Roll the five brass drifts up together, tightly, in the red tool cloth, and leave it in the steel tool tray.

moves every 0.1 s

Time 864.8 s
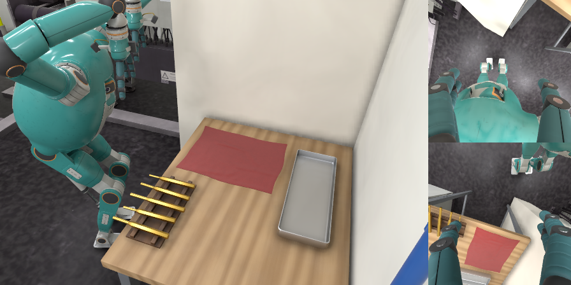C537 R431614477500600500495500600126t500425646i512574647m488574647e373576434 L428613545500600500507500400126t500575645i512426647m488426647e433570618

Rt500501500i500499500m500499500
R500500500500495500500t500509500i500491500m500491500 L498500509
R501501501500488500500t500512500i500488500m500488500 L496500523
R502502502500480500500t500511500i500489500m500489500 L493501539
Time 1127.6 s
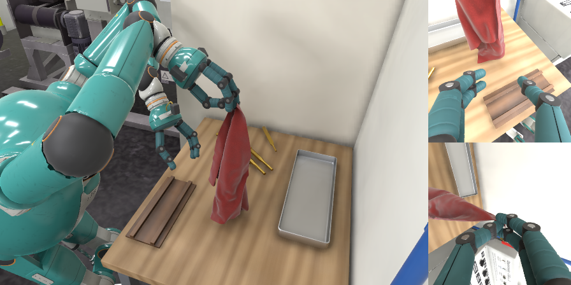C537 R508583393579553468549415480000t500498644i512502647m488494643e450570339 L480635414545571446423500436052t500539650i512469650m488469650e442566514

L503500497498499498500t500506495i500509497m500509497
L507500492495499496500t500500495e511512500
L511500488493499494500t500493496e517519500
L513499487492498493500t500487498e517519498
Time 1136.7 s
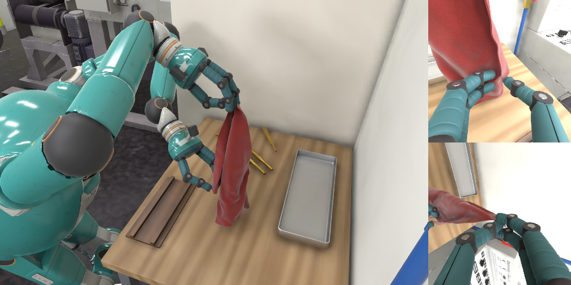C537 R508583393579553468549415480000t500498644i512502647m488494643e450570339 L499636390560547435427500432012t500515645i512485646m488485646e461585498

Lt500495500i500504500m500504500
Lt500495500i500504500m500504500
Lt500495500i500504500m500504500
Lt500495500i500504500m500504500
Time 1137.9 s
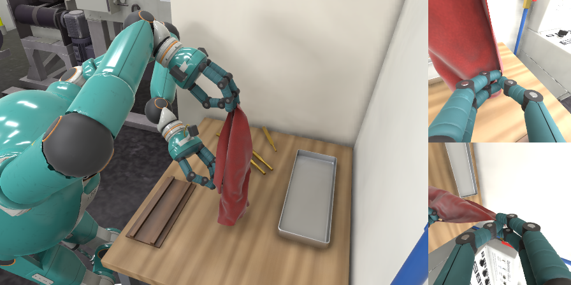C537 R508583393579553468549415480000t500498644i512502647m488494643e450570339 L499636390560547435427500432000t500505646i512494648m488496647e461585498

Lt500474484i500522489m500519490
Lm500518490
hold
Li500519489
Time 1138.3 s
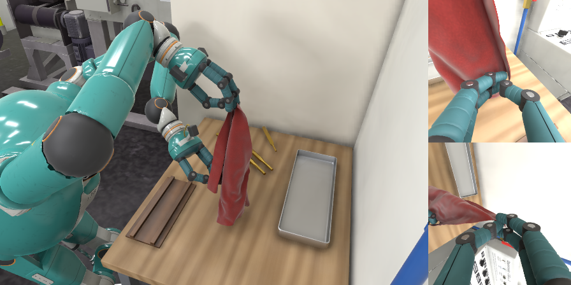C537 R508583393579553468549415480000t500498644i512502647m488494643e450570339 L499636390560547435427500432000t500496642i512505643m488498646e461585498

Lt500483489i500510494
hold
hold
hold
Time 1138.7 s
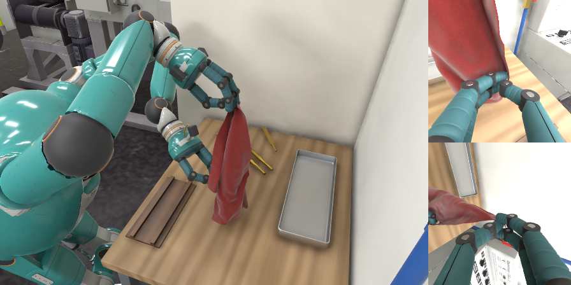C537 R508583393579553468549415480000t500498644i512502647m488494643e450570339 L499636390560547435427500432000t500496642i512505643m488498646e461585498

hold
hold
hold
hold
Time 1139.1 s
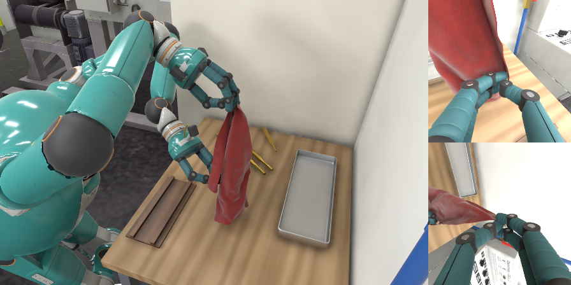C537 R508583393579553468549415480000t500498644i512502647m488494643e450570339 L499636390560547435427500432000t500496642i512505643m488498646e461585498

hold
hold
hold
hold
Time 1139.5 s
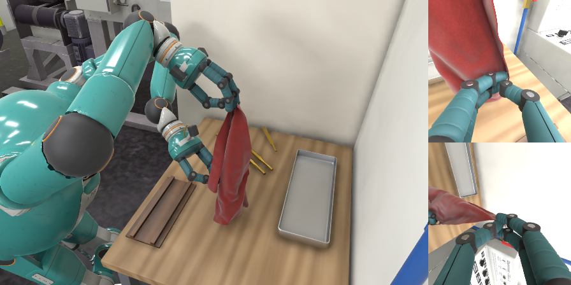C537 R508583393579553468549415480000t500498644i512502647m488494643e450570339 L499636390560547435427500432000t500496642i512505643m488498646e461585498

hold
hold
hold
hold
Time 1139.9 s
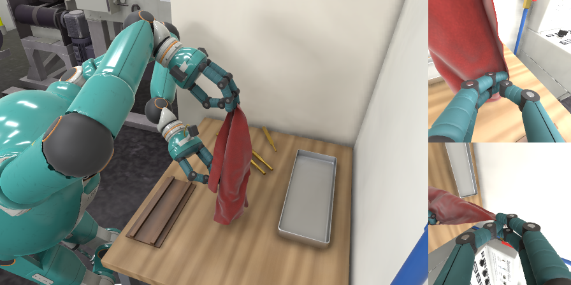C537 R508583393579553468549415480000t500498644i512502647m488494643e450570339 L499636390560547435427500432000t500496642i512505643m488498646e461585498

hold
hold
hold
hold
hold
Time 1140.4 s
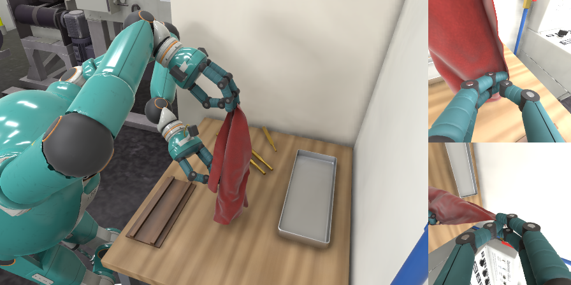C537 R508583393579553468549415480000t500498644i512502647m488494643e450570339 L499636390560547435427500432000t500496642i512505643m488498646e461585498

hold
hold
hold
hold
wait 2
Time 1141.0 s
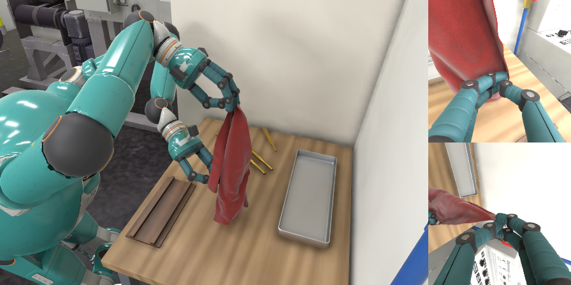C537 R508583393579553468549415480000t500498644i512502647m488494643e450570339 L499636390560547435427500432000t500496642i512505643m488498646e461585498

hold
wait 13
L495496506
L490492512t500492494i500502498m500509495e492489511
L486490517500501500500t500512501i500487502m500492499
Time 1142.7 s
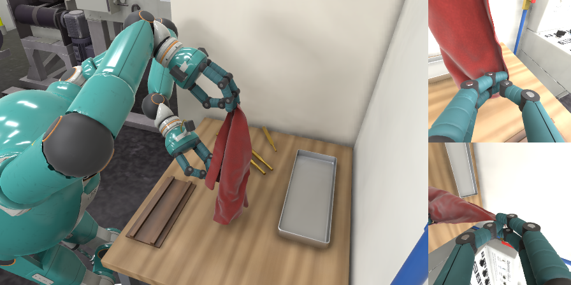C537 R508582393579553468549415480000t500498644i512502647m488494643e450570339 L496633394560547435427500432000t500497642i512504643m488498646e459583501

L485491521500502500500t500527503i500473504m500481501
L490500524501506500500t500525503i500474504m500483501
L497510525501510501500m500484502
L502517525501512501500t500515502i500484502m500489501
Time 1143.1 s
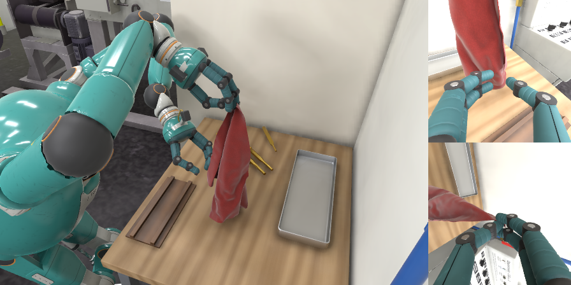C537 R508583393579553468549415480000t500498644i512502647m488494643e450570339 L492635404552548430420500440023t500521645i512480646m488480646e455583514

L505519524501512501500t500507501
L505519524501512501500m500496500e489503523
L505518523501512501500
L504515519501511501500
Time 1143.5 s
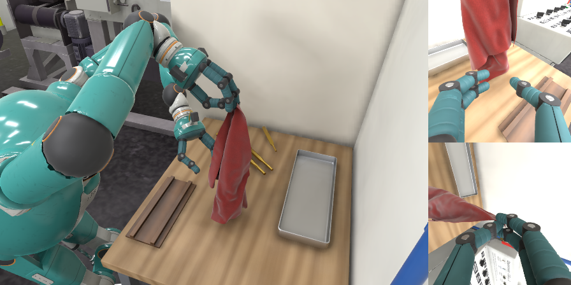C537 R508583393579553468549415480000t500498644i512502647m488494643e450570339 L494644414538550422410500456033t500526646i512475647m488475647e451585524

L503512515500508501500
L502507508500504500500
hold
L500500500
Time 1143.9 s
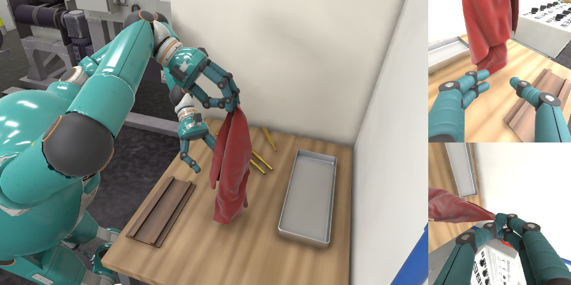C537 R508583393579553468549415480000t500498644i512502647m488494643e450570339 L495646417534550420408500461033t500526646i512475647m488475647e449585526

hold
L500500500
hold
hold
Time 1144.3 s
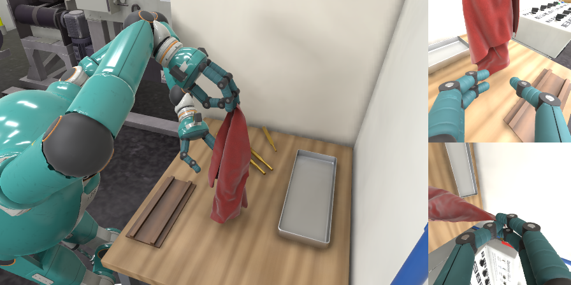C537 R508583393579553468549415480000t500498644i512502647m488494643e450570339 L495646417534550420408500461033t500526646i512475647m488475647e449585526

hold
hold
hold
hold
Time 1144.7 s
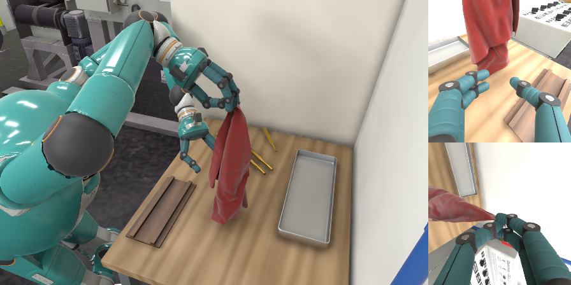C537 R508583393579553468549415480000t500498644i512502647m488494643e450570339 L495646417534550420408500461033t500526646i512475647m488475647e449585526

hold
hold
hold
hold
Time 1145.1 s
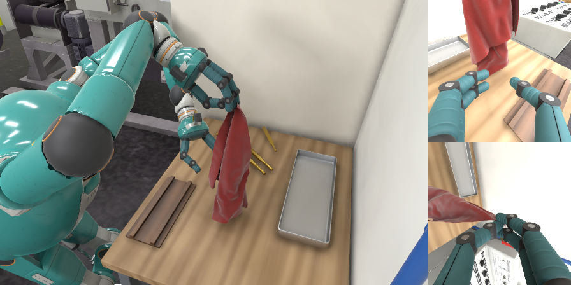C537 R508583393579553468549415480000t500498644i512502647m488494643e450570339 L495646417534550420408500461033t500526646i512475647m488475647e449585526

hold
hold
hold
hold
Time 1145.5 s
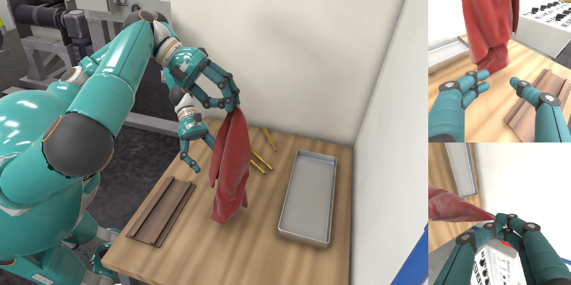C537 R508583393579553468549415480000t500498644i512502647m488494643e450570339 L495646417534550420408500461033t500526646i512475647m488475647e449585526

hold
hold
hold
hold
hold
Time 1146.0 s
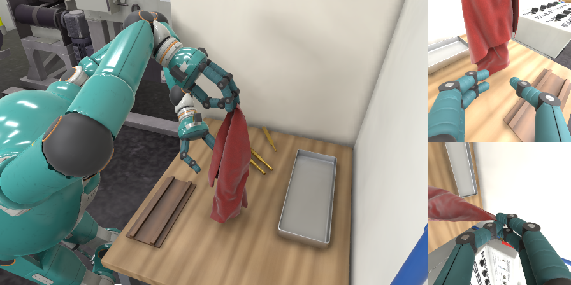C537 R508583393579553468549415480000t500498644i512502647m488494643e450570339 L495646417534550420408500461033t500526646i512475647m488475647e449585526

hold
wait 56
R500495500505504498500 L496500497500497500500
R500490500511508496500 L492500495501494501500
R499489499514509494500 L491500495501493501500
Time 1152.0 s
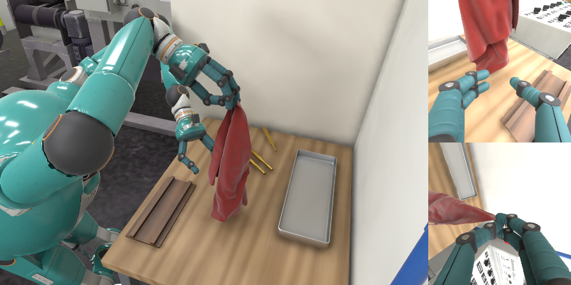C537 R508581393578553468546415473000t500499644i512502647m488494643e450569340 L493646416536550421409500458033t500526646i512475647m488475647e450586526

R499492498516510493500 L491499494501493500500
R500494497518512492500 L490499494501493500500
R501494498519513492500 L490499494500492500500
R500495498520514492500 L491499494500492500500
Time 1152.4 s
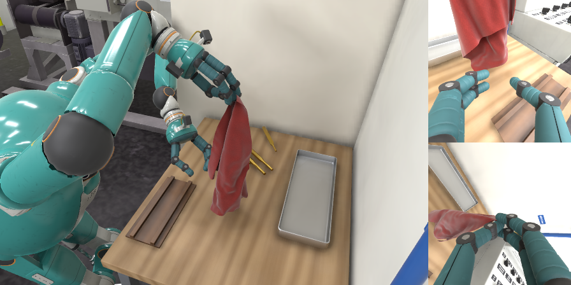C537 R508578392579553468530422446000t500499643i512502647m488495643e450569340 L489646414544551427414500448033t500526646i512475647m488475647e452590526

R500501500498499501500 L501500501500500500500
hold
hold
hold
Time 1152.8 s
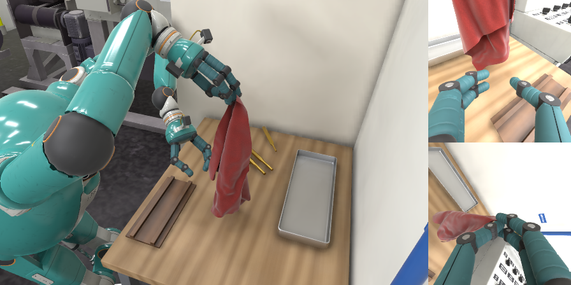C537 R508577392579553468529423444000t500500643i512502647m488495643e450570340 L489646414545551427415500448033t500526646i512475647m488475647e452590526

hold
hold
hold
hold
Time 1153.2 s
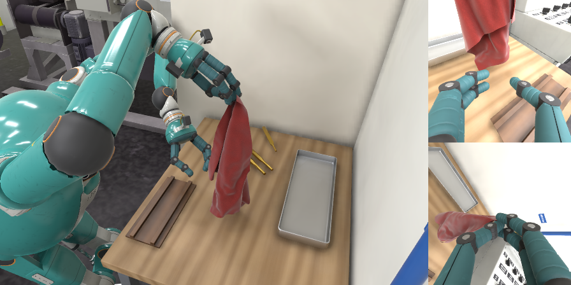C537 R508577392579553468529423444000t500500643i512502647m488495643e450570340 L489646414545551427415500448033t500526646i512475647m488475647e452590526

hold
hold
hold
hold
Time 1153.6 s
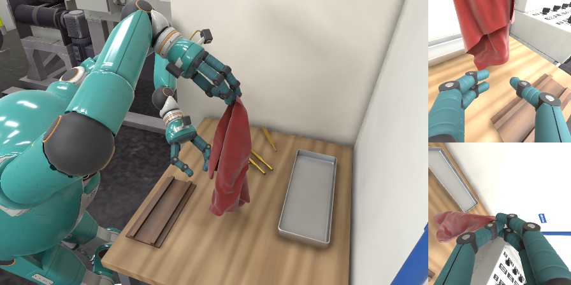C537 R508577392579553468529423444000t500500643i512502647m488495643e450570340 L489646414545551427415500448033t500526646i512475647m488475647e452590526

hold
hold
hold
hold
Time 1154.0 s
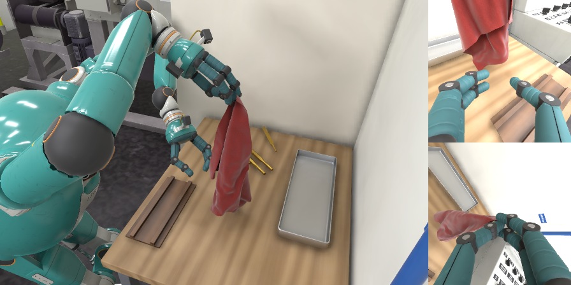C537 R508577392579553468529423444000t500500643i512502647m488495643e450570340 L489646414545551427415500448033t500526646i512475647m488475647e452590526

hold
hold
hold
hold
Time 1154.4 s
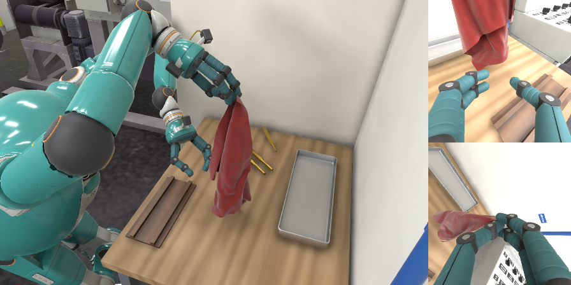C537 R508577392579553468529423444000t500500643i512502647m488495643e450570340 L489646414545551427415500448033t500526646i512475647m488475647e452590526

hold
hold
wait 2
B499499499
B495495491
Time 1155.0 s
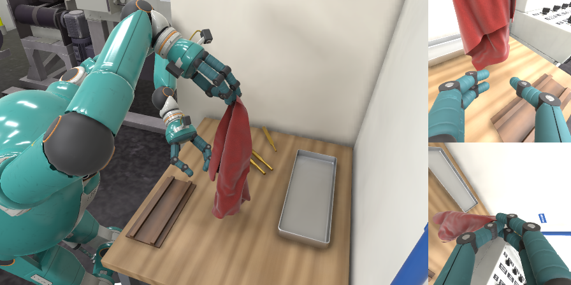C537 R508577392579553468529423444000t500500643i512502647m488495643e450570340 L489646414545551427415500448033t500526646i512475647m488475647e452590525

B487488476
B479481464
B476478459
B480481465
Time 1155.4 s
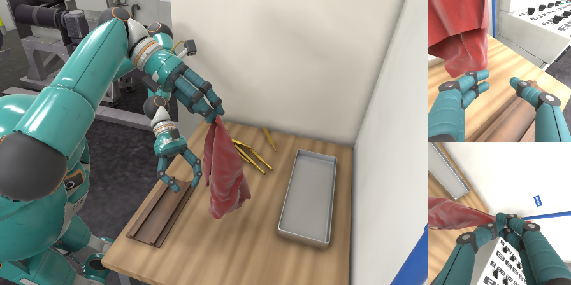C537 R496577371575553460523423441000t500500643i512502647m488495643e434570325 L480646395537551423410500456033t500526646i512475647m488475647e454590510

L501500501 B488488478
R504501505
hold
hold
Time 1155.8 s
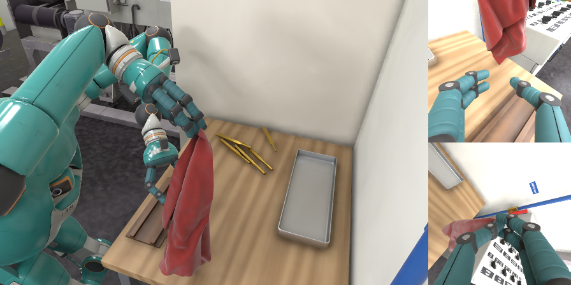C537 R491577363574553458521423440000t500500643i512502647m488495643e427570319 L476646388535551421408500460033t500526646i512475647m488475647e454589503

hold
hold
hold
hold
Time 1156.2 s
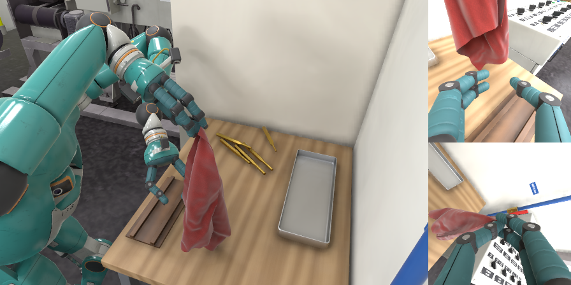C537 R491577363574553458521423440000t500500643i512502647m488495643e427570320 L476646388535551421408500460033t500526646i512475647m488475647e454590503

hold
hold
hold
hold
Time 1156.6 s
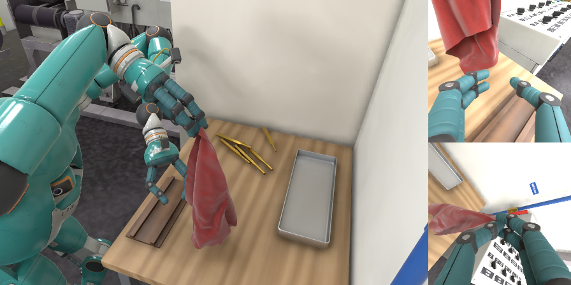C537 R491577363574553458521423440000t500500643i512502647m488495643e427570320 L476646388535551421408500460033t500526646i512475647m488475647e454590503

hold
hold
hold
hold
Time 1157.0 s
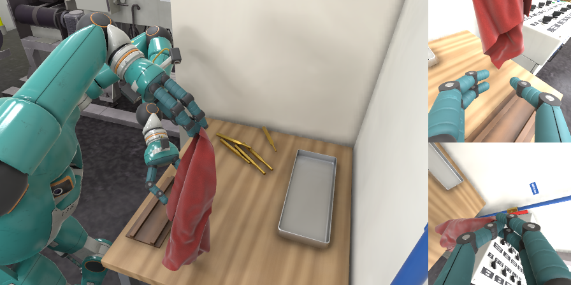C537 R491577363574553458521423440000t500500643i512502647m488495643e427570320 L476646388535551421408500460033t500526646i512475647m488475647e454590503

hold
hold
hold
hold
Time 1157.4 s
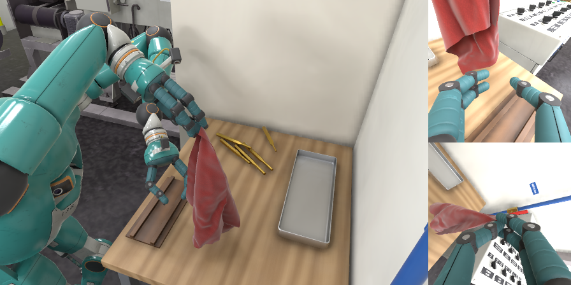C537 R491577363574553458521423440000t500500643i512502647m488495643e427570320 L476646388535551421408500460033t500526646i512475647m488475647e454590503

hold
hold
hold
hold
